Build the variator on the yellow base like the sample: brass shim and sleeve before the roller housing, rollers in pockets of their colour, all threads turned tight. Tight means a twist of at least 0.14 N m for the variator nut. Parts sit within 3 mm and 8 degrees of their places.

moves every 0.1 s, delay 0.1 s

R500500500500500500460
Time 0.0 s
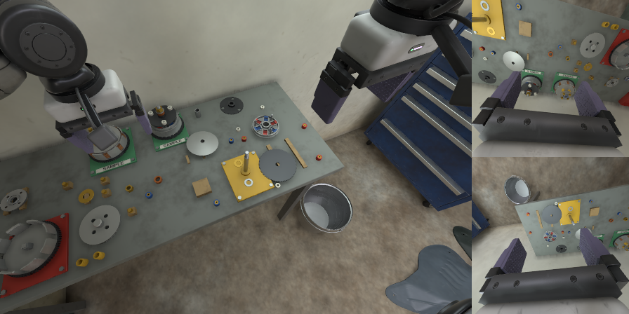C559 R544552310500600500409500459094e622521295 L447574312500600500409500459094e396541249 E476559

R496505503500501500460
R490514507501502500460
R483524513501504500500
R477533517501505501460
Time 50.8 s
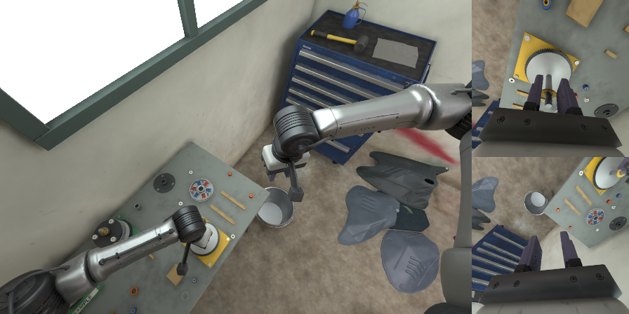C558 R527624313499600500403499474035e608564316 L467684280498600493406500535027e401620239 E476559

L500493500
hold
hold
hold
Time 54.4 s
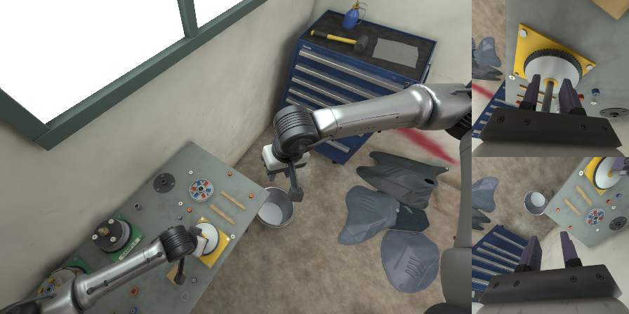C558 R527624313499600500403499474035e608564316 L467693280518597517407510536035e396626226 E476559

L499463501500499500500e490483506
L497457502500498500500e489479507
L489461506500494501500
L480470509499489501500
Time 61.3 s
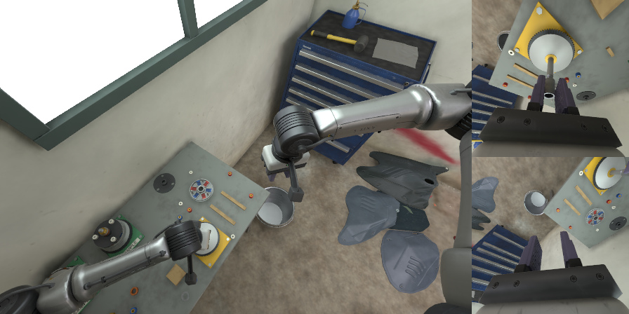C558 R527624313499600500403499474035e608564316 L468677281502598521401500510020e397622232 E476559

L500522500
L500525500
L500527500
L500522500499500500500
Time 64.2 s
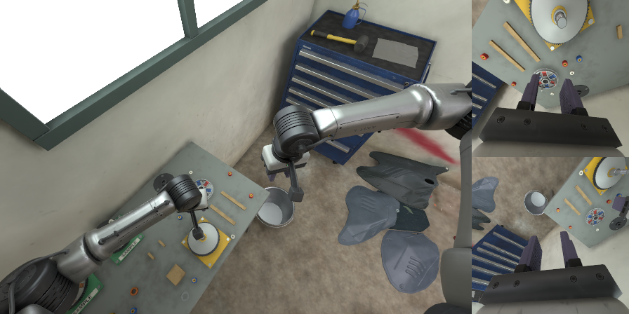C558 R527624313499600500403500474035e608564315 L465673307500599510401501484038e406618246 E476559

L496529540496489499500
L496531537497490500500
L496532533497491500500
L497530527497492500500
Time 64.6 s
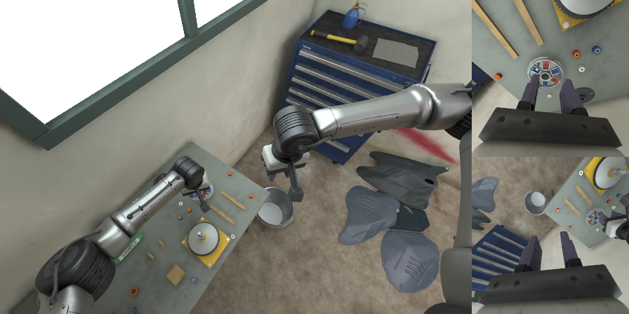C558 R527624313499600500403500474035e608564315 L463685325500600503405501468038e422620254 E476559

L498523518498494500500
L499515509
L498508503500499501500
hold
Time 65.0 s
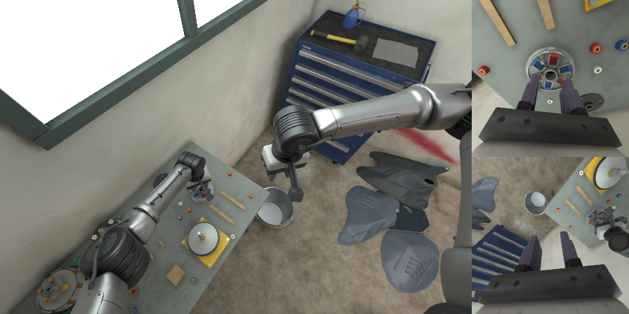C558 R527624313499600500403500474035e608564315 L462695333501600499409500459038e437621260 E476559

hold
L501506500501500500500
L501512500501499500500
L501515500501499500500
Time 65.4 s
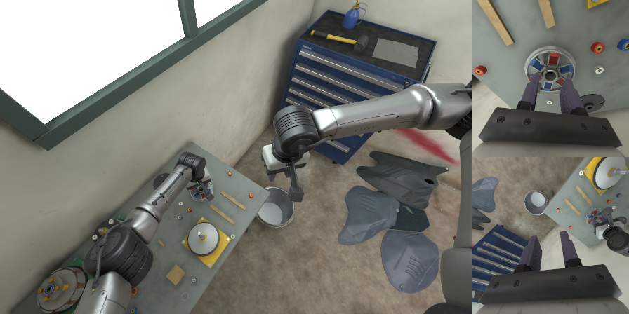C558 R527624313499600500403499474035e608564315 L462696333500600500409500459038e439621260 E476559

L500514500
L500511500
L500507500
L500504500
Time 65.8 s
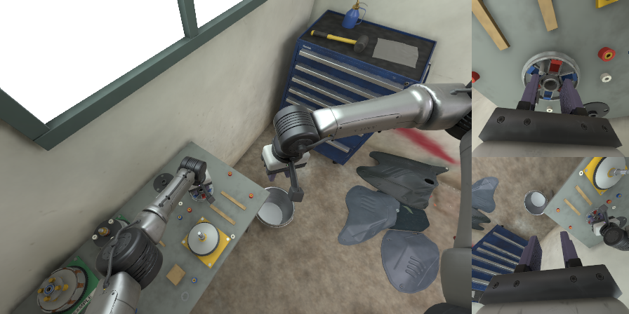C558 R527624313499600500403499474035e608564316 L462702333500600501409500458038e444622260 E476559

hold
hold
L500500500500500500484
hold
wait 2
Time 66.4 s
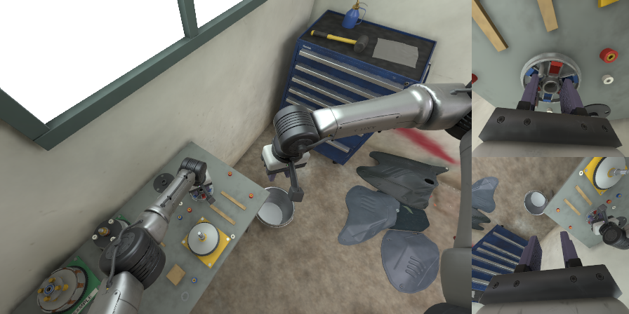C558 R527624313499600500403499474035e608564316 L462703333500600501409500458038e445623260 E476559

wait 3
L500500500500500500493
hold
hold
L501490497e483497498
L501478492
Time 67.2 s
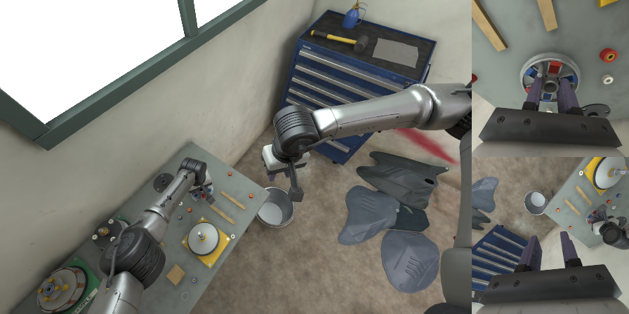C558 R527624313499600500403499474035e608564316 L462703333500600501409500458029e445623260 E476559

L500468485
L502462478
L504458473
L504457471
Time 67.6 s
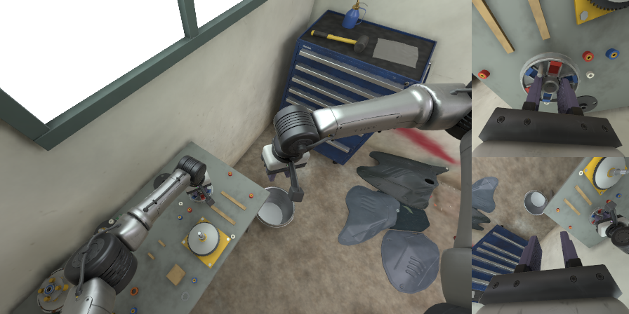C558 R527624313499600500403499474035e608564315 L463691327500600501409500458029e428621256 E476559

L503458469500499500500e466489488
L504459467e469489488
L504460465e473491488
L505463464e477492489
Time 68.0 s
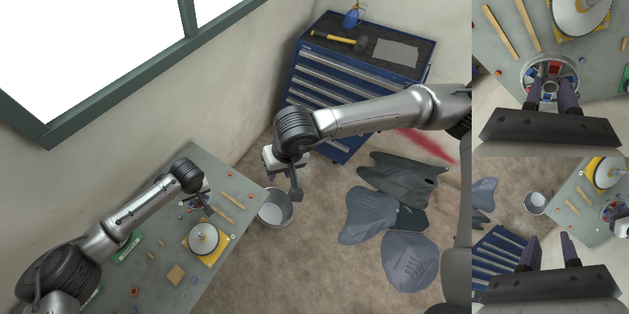C559 R528621314499600500403499475035e609561315 L466669314500600502409500459029e413614252 E476559

L505466462500500500500e479493488
L506471460e482496488
L505484461500499500500e486501487
L504499466e490506486
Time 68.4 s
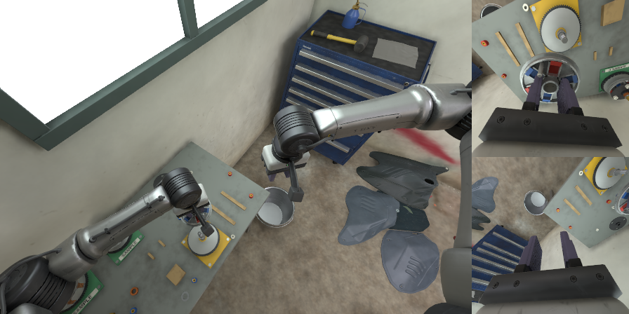C558 R527624313499600500403499474035e608564315 L467658296499600502409500458029e403615245 E476559

L504518474e495512486
L503533483e500517486
L501537490e502517488
L500532496e503513492
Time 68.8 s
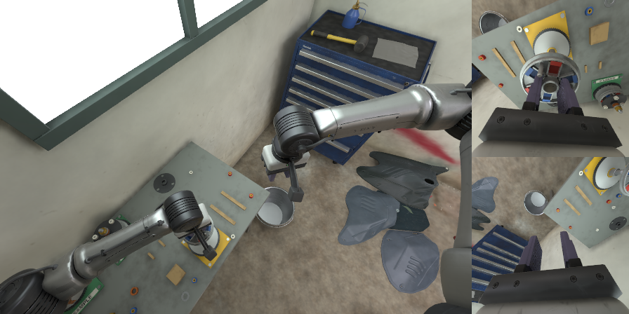C558 R527624313499600500403499474035e608564316 L469665285499600502410500457029e401620239 E476559

L500528500e504511494
L500527501e505510495
L500522500
L500516500
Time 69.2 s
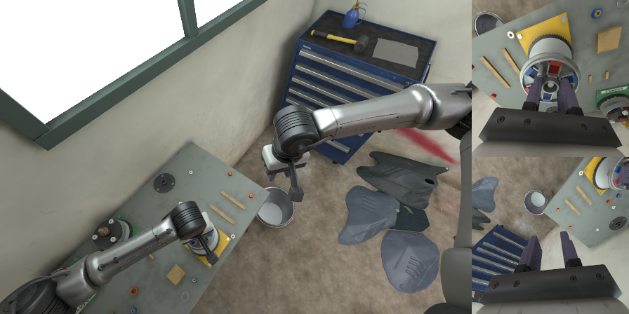C558 R527624313499600500403499474035e608564315 L469679284499600502410500457029e403625236 E476559

L500509500
hold
hold
hold
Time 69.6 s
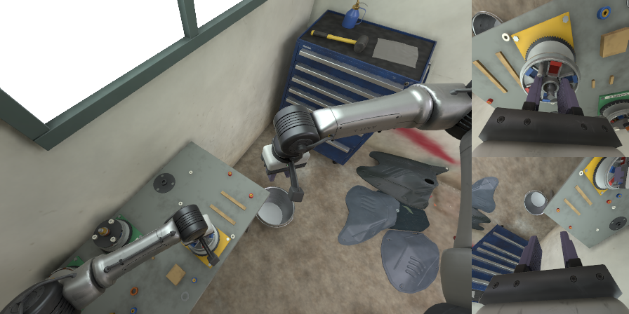C558 R527624313499600500403499474035e608564316 L469684284499600502410500457029e404627235 E476559

L499501501
L499504501499500500500
L500507500
L500508500
L500513500
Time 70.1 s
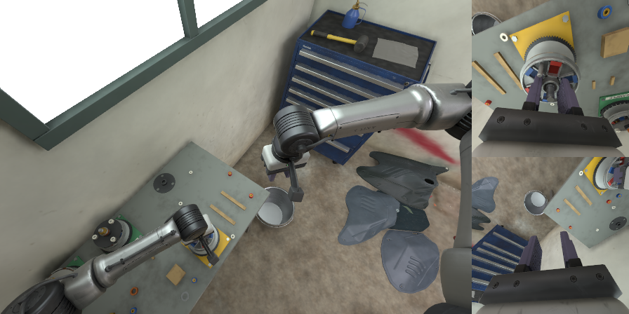C558 R527624313499600500403499474035e608564316 L469685284499600501410500457029e404628235 E476559

L500517500
L500514500
L500508500
L500503500
